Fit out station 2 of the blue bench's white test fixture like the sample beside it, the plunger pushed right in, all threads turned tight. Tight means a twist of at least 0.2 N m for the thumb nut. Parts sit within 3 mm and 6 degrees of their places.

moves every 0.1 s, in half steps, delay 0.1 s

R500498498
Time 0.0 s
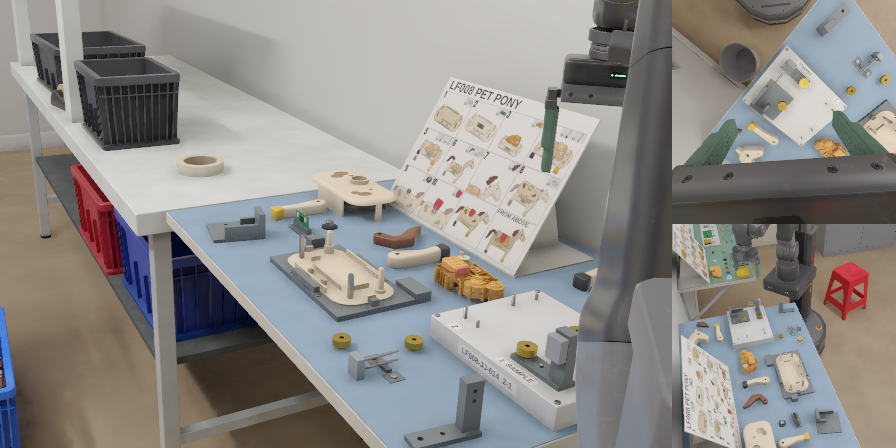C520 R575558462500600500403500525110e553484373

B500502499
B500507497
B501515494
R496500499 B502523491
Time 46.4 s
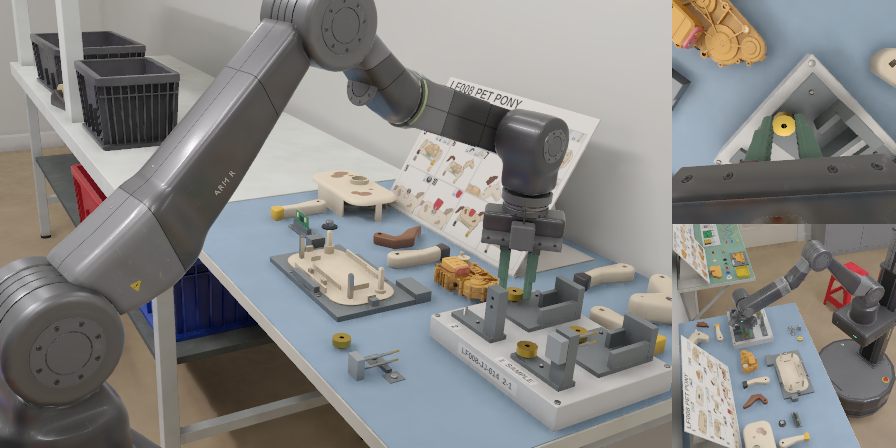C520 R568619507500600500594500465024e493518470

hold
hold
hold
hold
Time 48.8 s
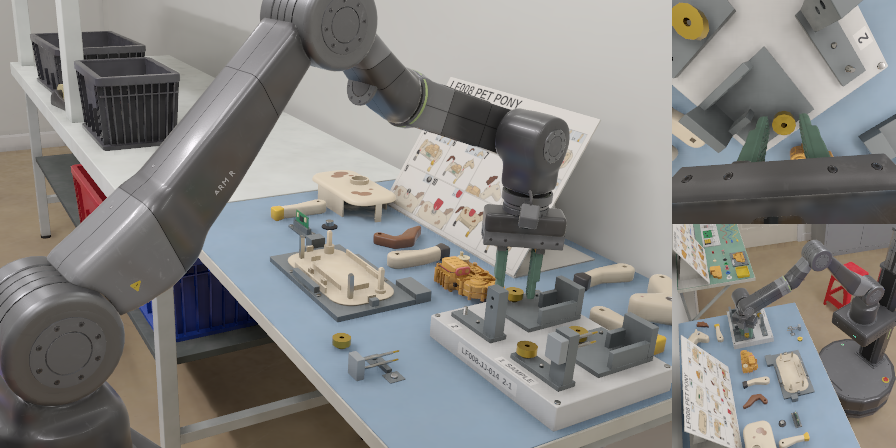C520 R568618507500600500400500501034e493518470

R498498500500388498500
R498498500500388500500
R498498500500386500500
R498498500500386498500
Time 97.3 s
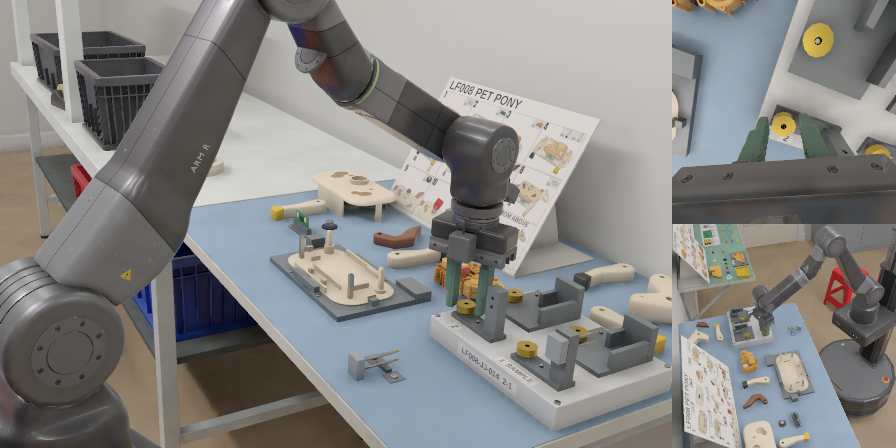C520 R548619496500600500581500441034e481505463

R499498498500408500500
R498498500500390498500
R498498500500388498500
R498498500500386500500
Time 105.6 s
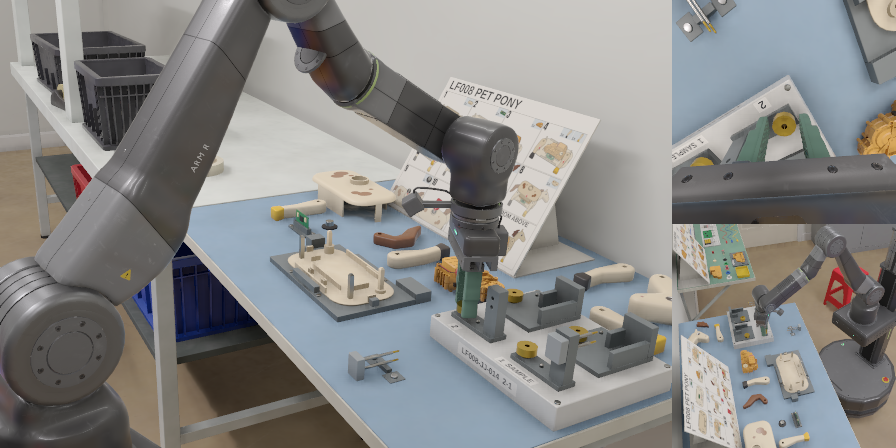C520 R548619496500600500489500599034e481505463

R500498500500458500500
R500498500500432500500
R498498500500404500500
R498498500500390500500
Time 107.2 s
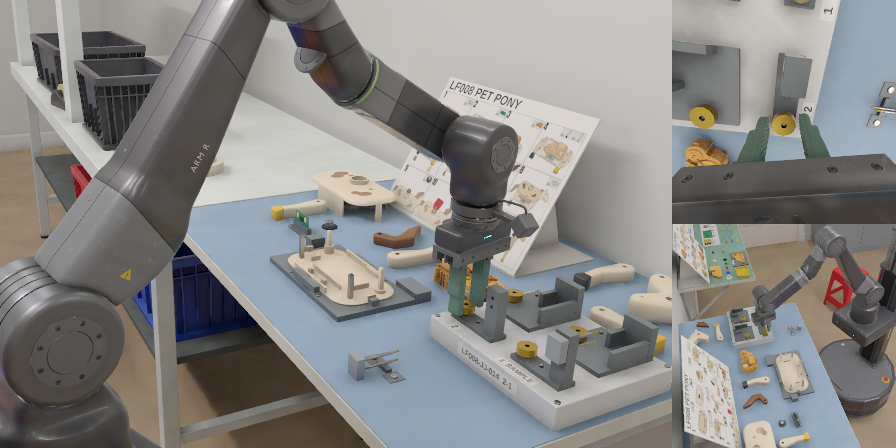C520 R548619496500600500428500430034e481505463

R500498500500404500500
R498500500500390500500
R498500500500394500500
R498498500500434500500
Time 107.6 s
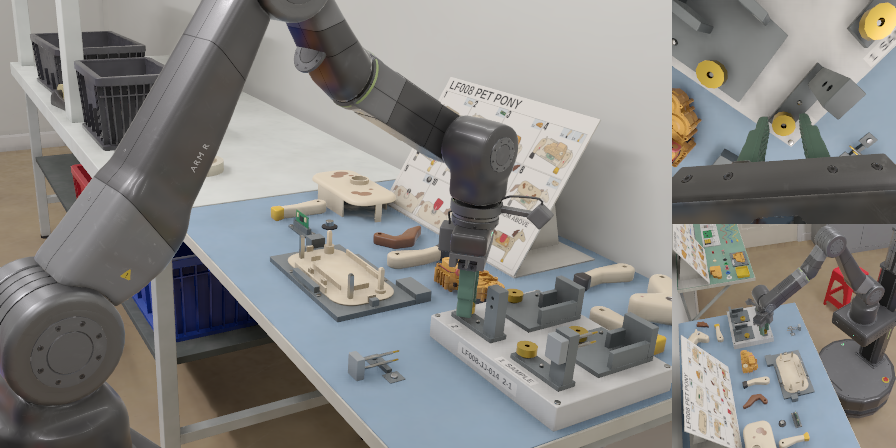C520 R548619496500600500480500402034e481505463

R498498500500476500500
hold
R498498500500500500484
hold
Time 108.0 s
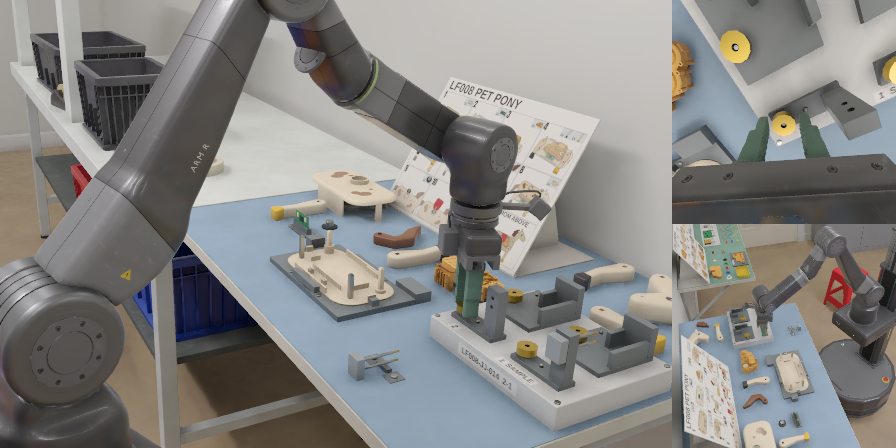C520 R548619496500600500510500400034e481505463

hold
hold
R499500498500508500500
R499500498500546500500
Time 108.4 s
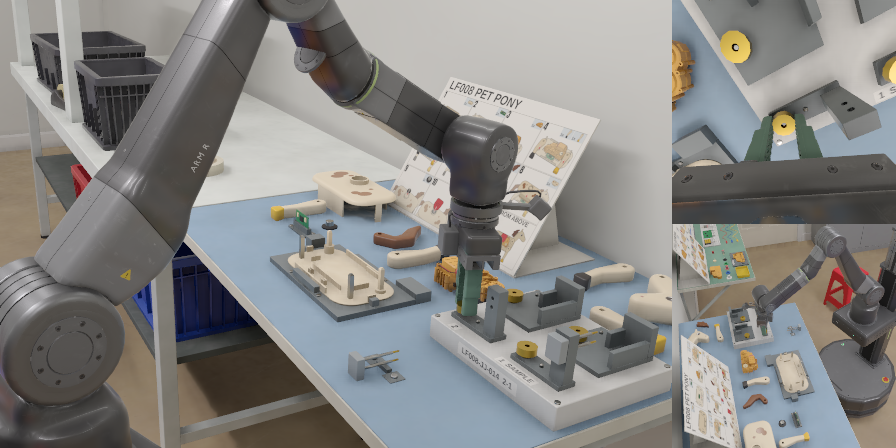C520 R548619496500600500510500400024e481505463

R499500498500588500493
R499500498500610500500
R499500498500614500500
R499500498500614500504
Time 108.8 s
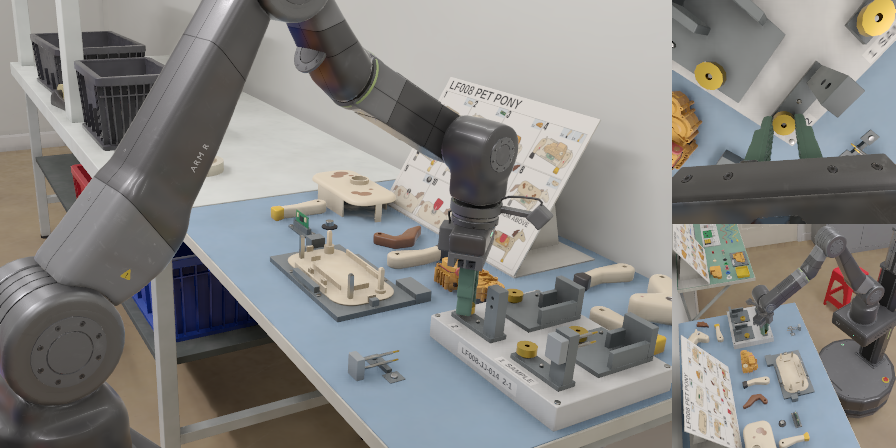C520 R548619496500600500457500410024e481505463

R499500498500612500500
R499500498500612500500
R499500498500614500500
R499500498500614500500
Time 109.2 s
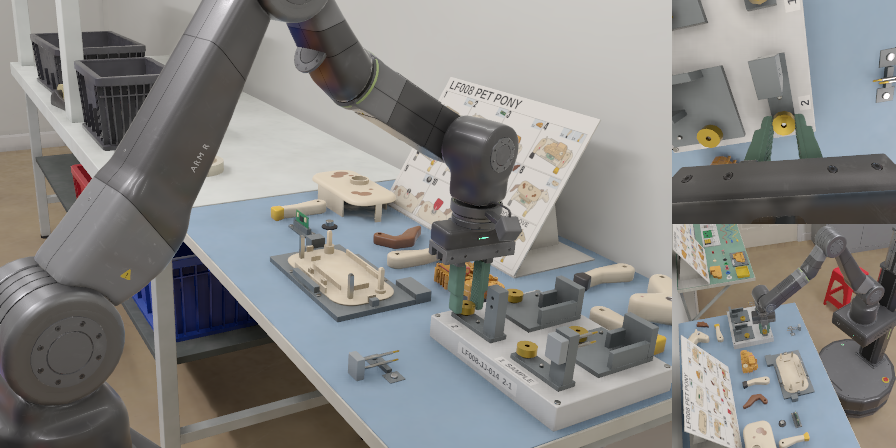C520 R548619496500600500402500481024e481505463

R499500498500614500500
R499500498500614500500
R499500498500612500500
R499500498500612500500
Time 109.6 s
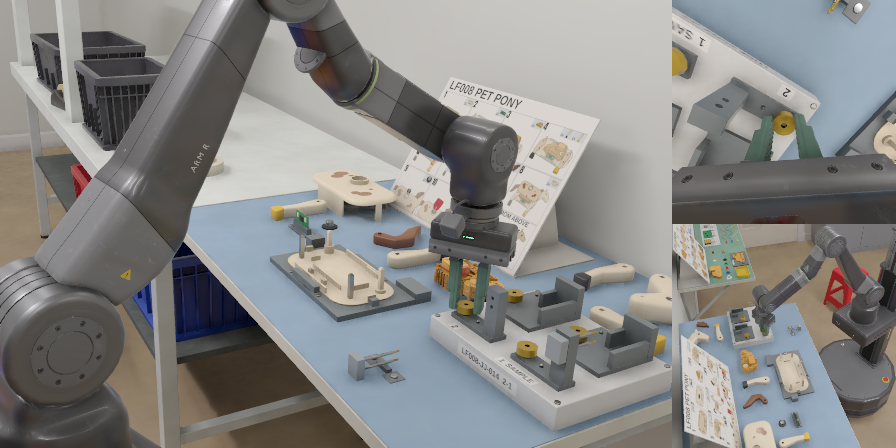C520 R548619496500600500415500552024e481505463

R499500498500608500500
R499500498500584500500
R499500498500554500500
R499500498500540500500
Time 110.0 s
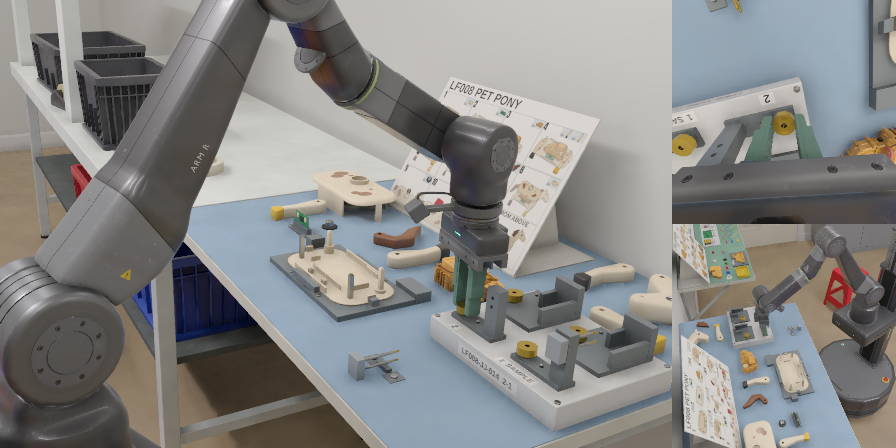C520 R548619496500600500473500596024e481505463

R499500498500538500500
R499500498500538500500
R498500500500542500500
R498500500500568500500
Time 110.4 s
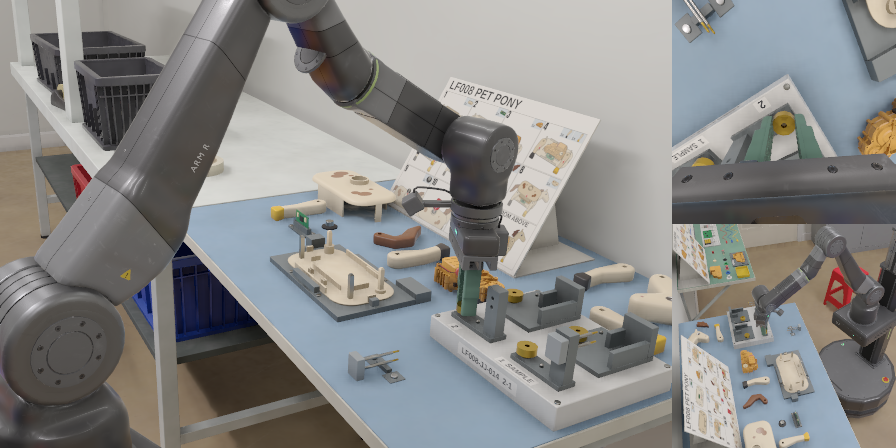C520 R548619496500600500502500600024e481505463

R498500500500590500500
R499500498500572500500
R499500498500542500500
R498500500500526500500
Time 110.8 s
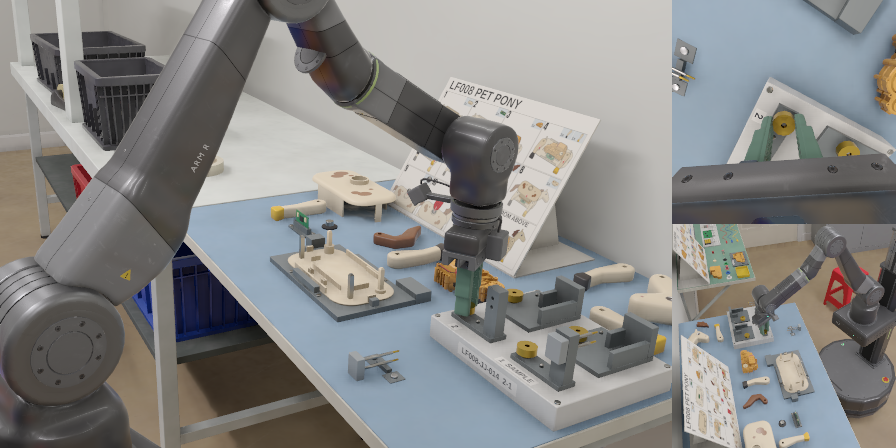C520 R548619496500600500554500584024e481505463

R498500500500522500500
R498500500500522500500
R498500500500526500500
R498500500500540500500
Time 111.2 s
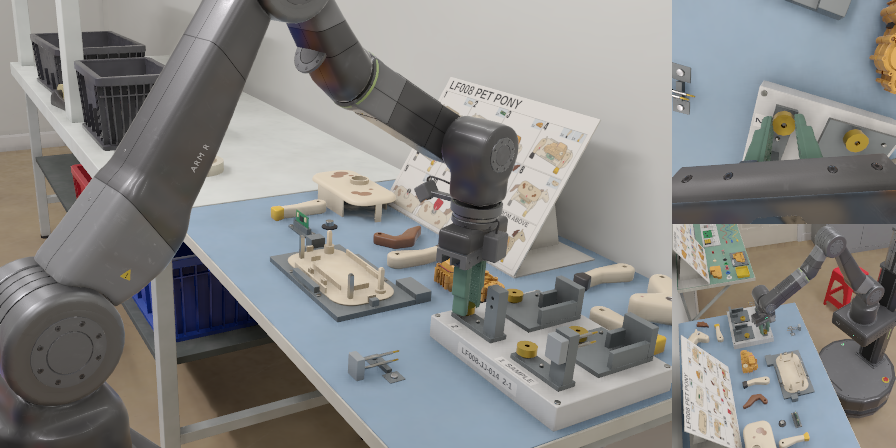C520 R548619496500600500568500573024e481505463

R498500500500554500500
R498500500500548500500
R498500500500532500500
R498500500500524500500
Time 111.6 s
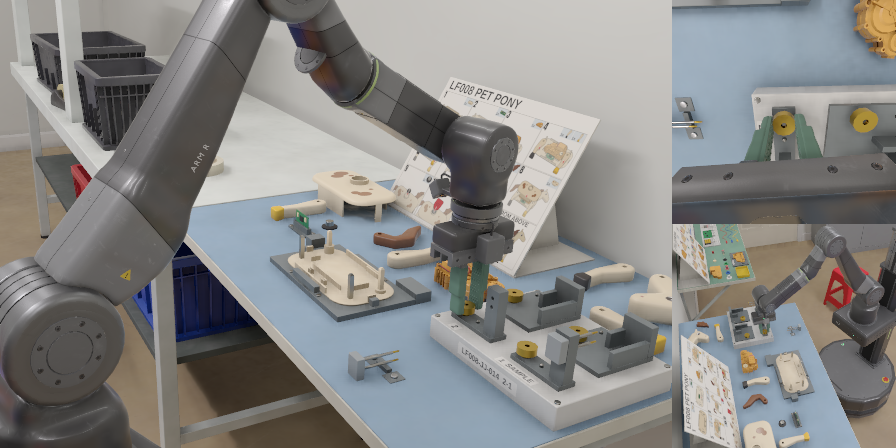C520 R548619496500600500588500548024e481505463

R498500500500522500500
R498500500500522500500
R498500500500526500500
R498500500500542500500
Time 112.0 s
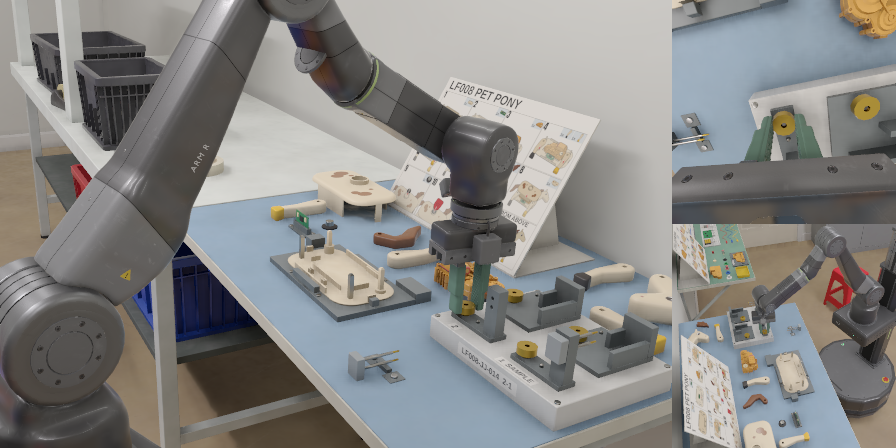C520 R548619496500600500595500533024e481505463

R498500500500556500500
R498500500500548500500
R498498500500488500500
hold
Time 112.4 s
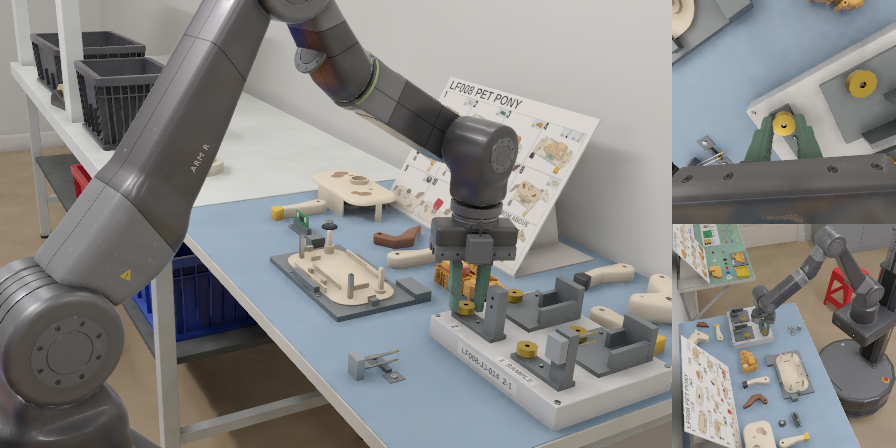C520 R548619496500600500600500504024e481505463

hold
hold
hold
R498498500500520500500
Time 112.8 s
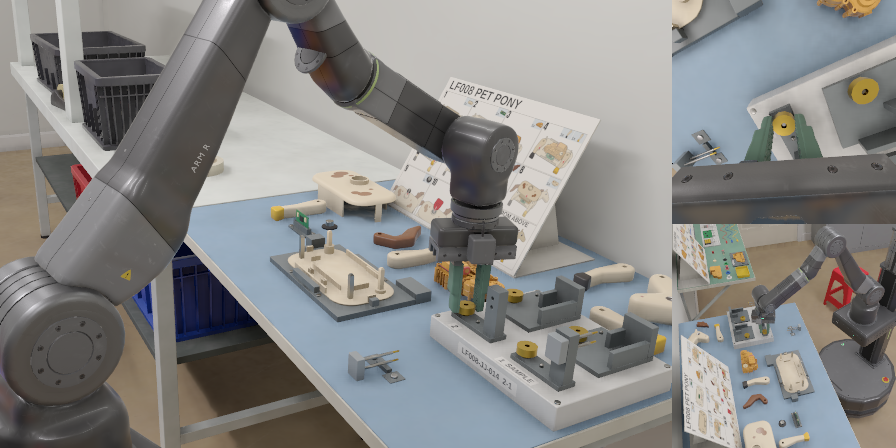C520 R548619496500600500599500515024e481505463

R498498500500542500500
R499498498500542500500
R499498498500530500515
hold
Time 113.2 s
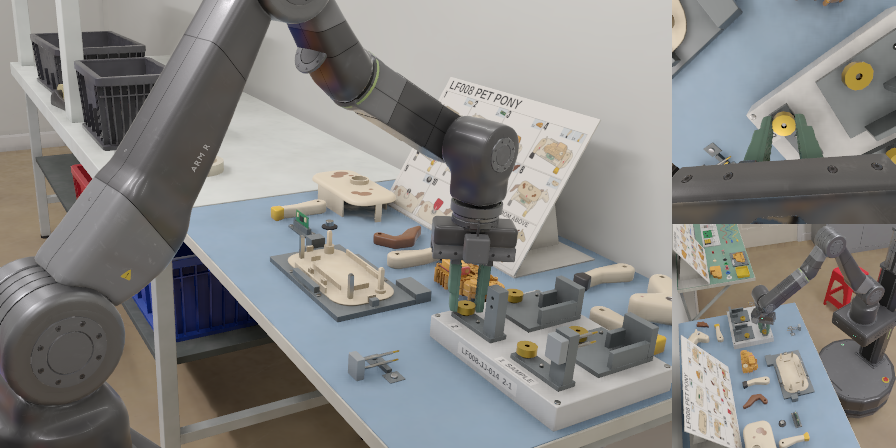C520 R548619496500600500600500491025e481505463

hold
hold
hold
hold
R498484500
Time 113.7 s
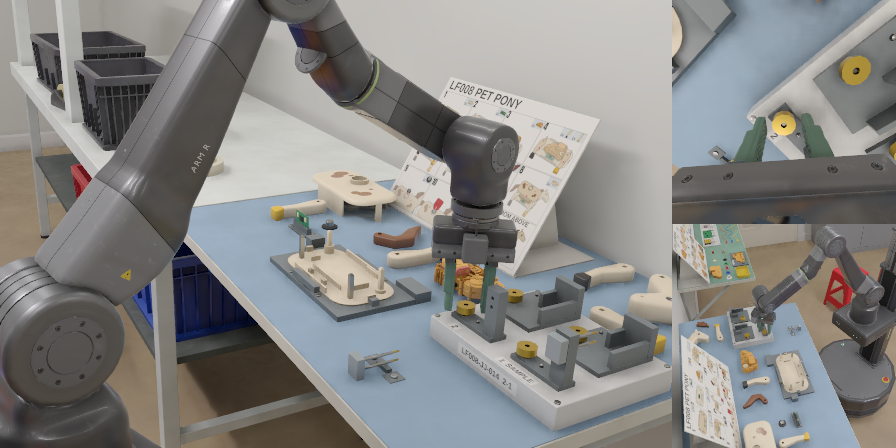C520 R548619496500600500599500489040e481505463

R495468497
R486454491
R477452484500494500500
R462468477500474500500
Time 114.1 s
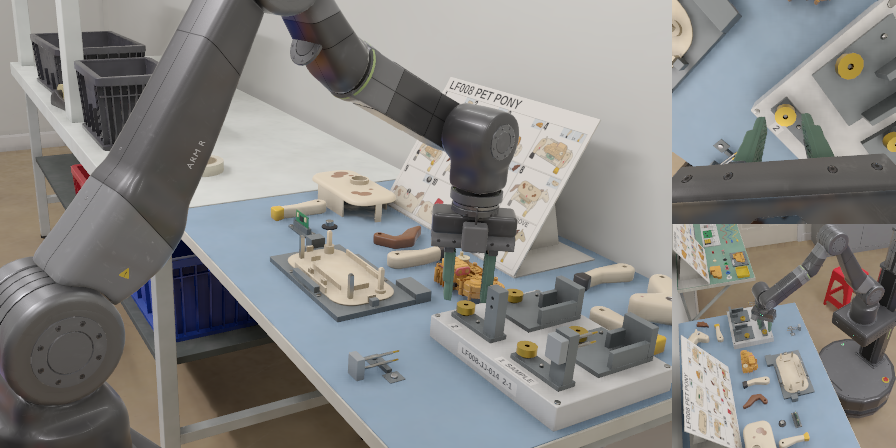C520 R547614495500600500599500489040e478502461

R453490471500452500500
R454502469500436500500
R457506472500426500503
R459508474500424500500
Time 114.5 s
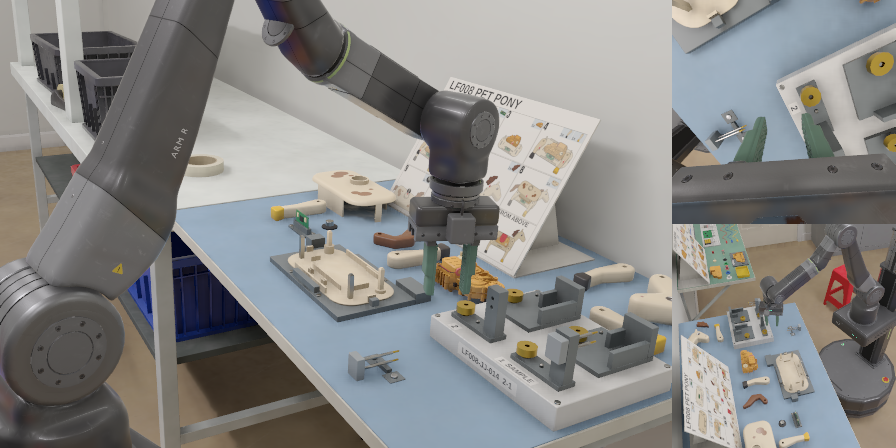C520 R537610489500600500596500527040e470496455

R459508474500422500500
R459506472500422500500
R459506472500422500500
R459506472500422500500
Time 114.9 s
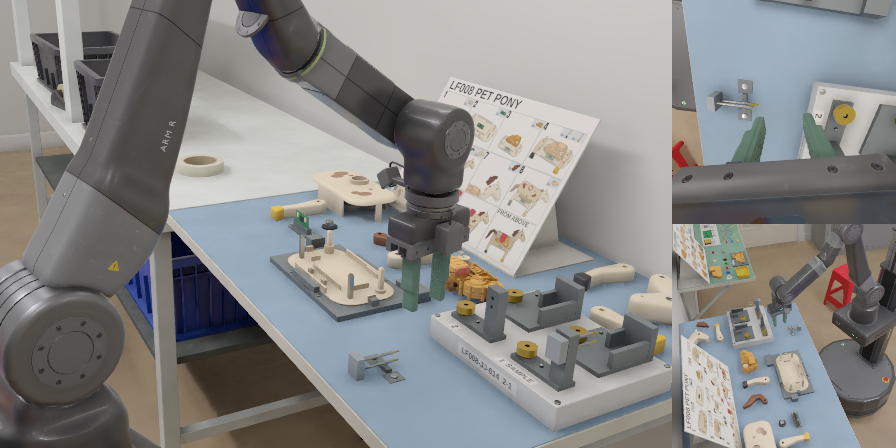C520 R529612483500600500566500575043e465492452

R459508472500422500500
R459508472500424500500
R459508474500424500500
R459506474500422500500
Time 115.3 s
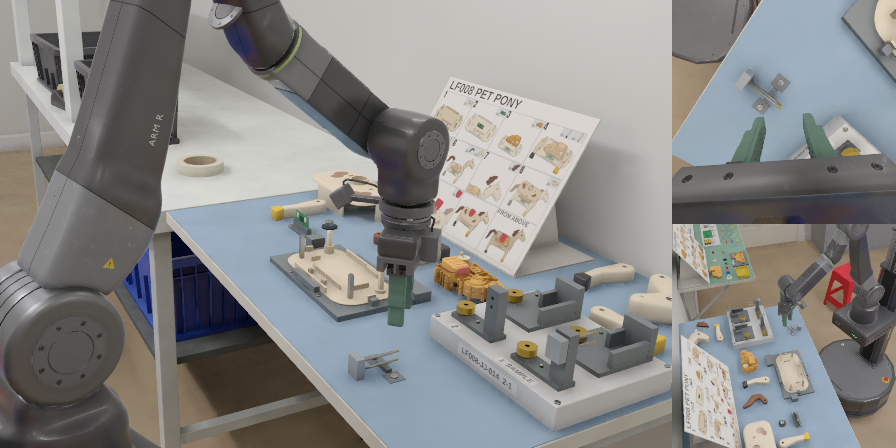C520 R522614478500600500521500598043e462490449

R459508472500422500500
R456512469500430500500
R452518468500444500500
R463522475498466500500
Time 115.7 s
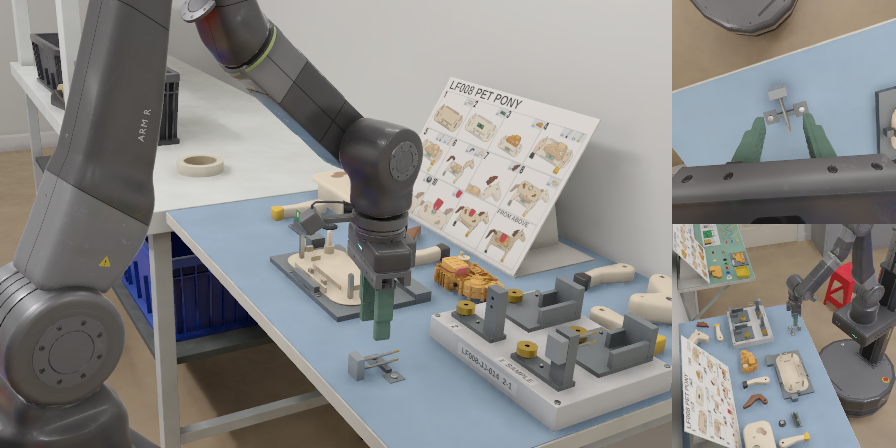C520 R513616472500600501467499594043e457488445

R479524485
R491516494500498502500
hold
R500500500500500500500
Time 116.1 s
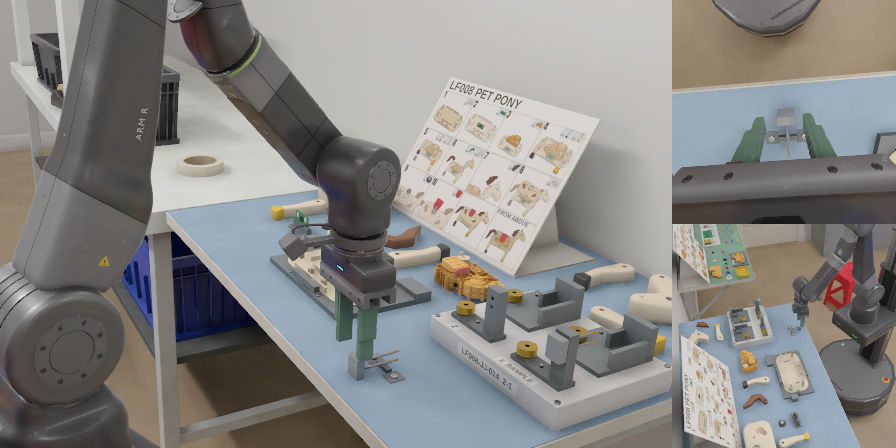C520 R507621468500600500452500588043e457488446

hold
hold
R498508500
R498520500
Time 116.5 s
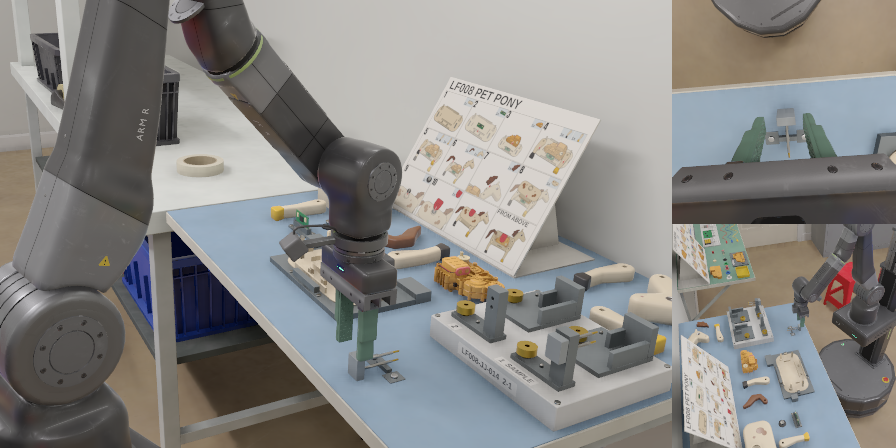C520 R508621469500600500452500588043e457488446

R500532500
R500538500
R498534500
R498524500
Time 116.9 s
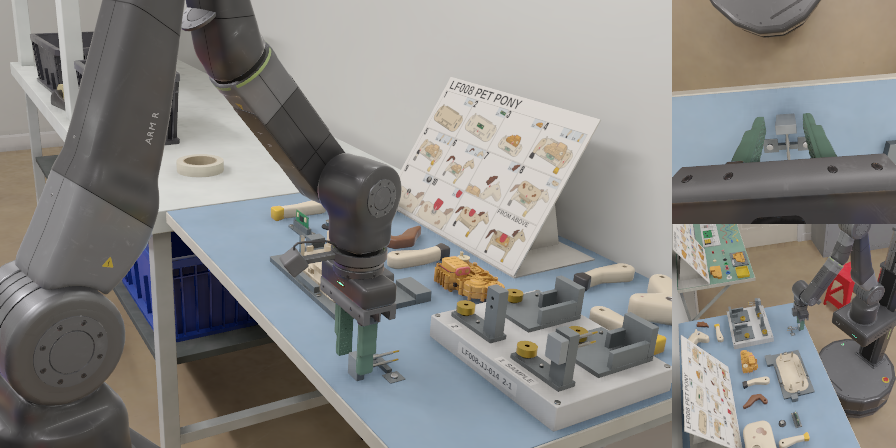C520 R508627469500600500452500588043e461490450

R498512500
hold
hold
R500498500500500498470
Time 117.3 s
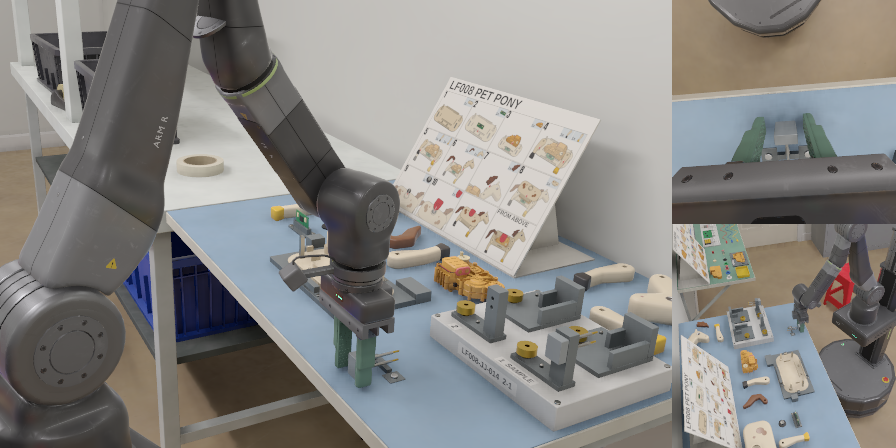C520 R507630469500600500453500588043e464492452

hold
R498500500500500500500
hold
hold
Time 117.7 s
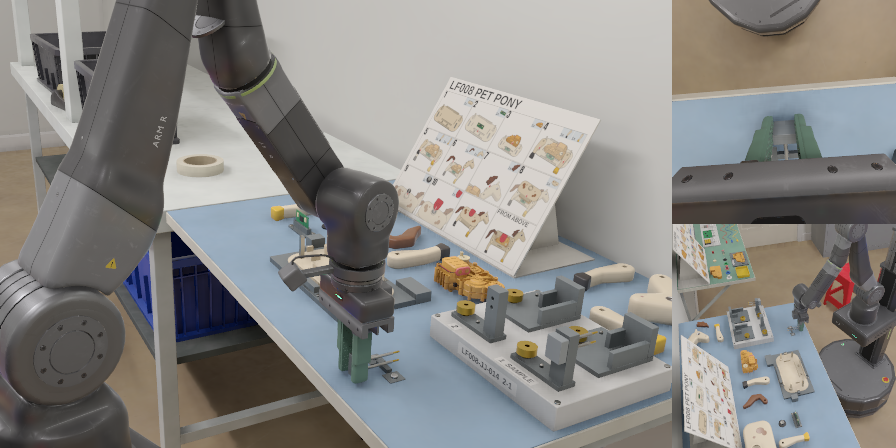C520 R507630469500600500453500588023e463492452

hold
R498498500
R500484500
R500470500
R499464498
R498466500
R498480500
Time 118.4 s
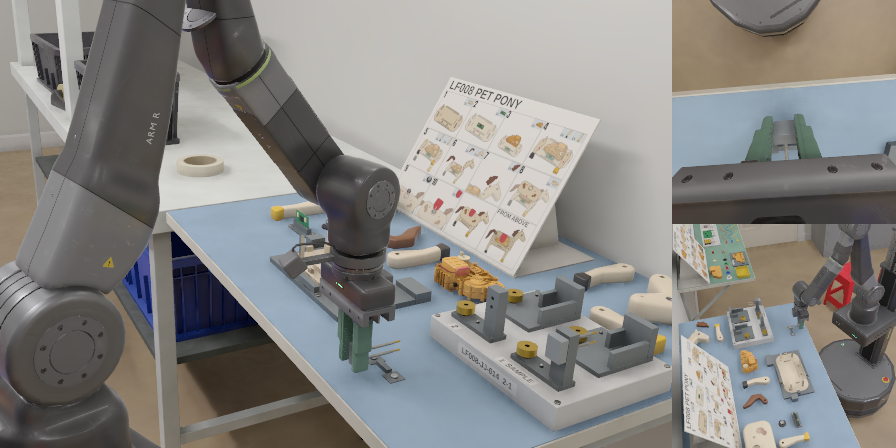C520 R508625469500600500453500588023e460490449

hold
hold
hold
hold
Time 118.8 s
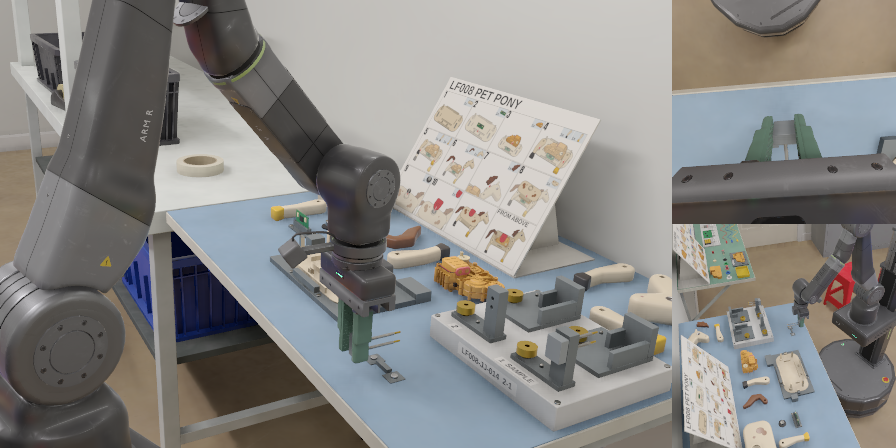C520 R507623469500600500453500588023e458489447

hold
R500500498
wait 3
R508486500
R519472498
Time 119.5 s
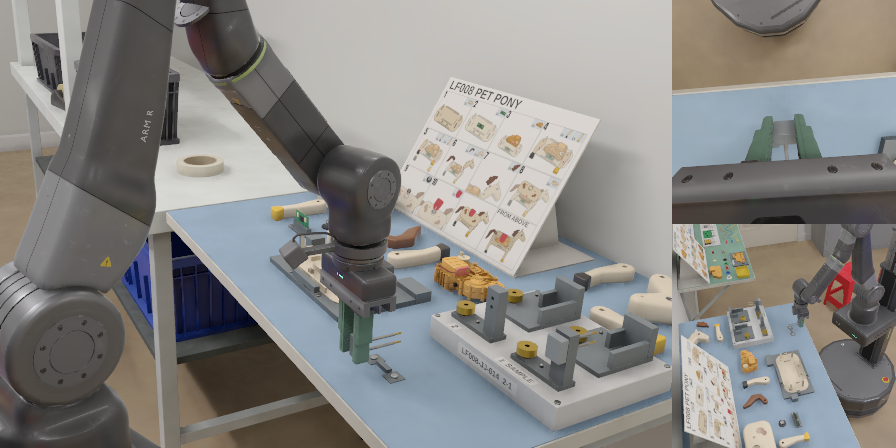C520 R508623469500600500453500588023e458489447

R542464497
R564464497
R584466499
R590470502
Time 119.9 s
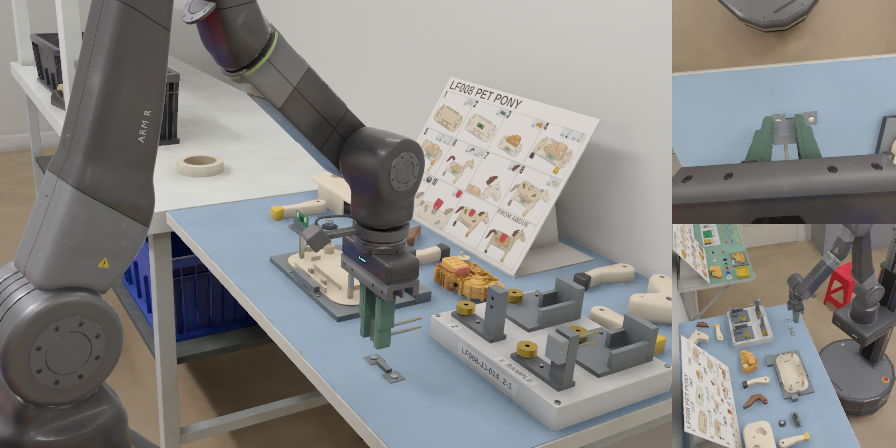C520 R519616468500600500452500588023e461489445

R576480507
R556490513
R540494515
R528498513
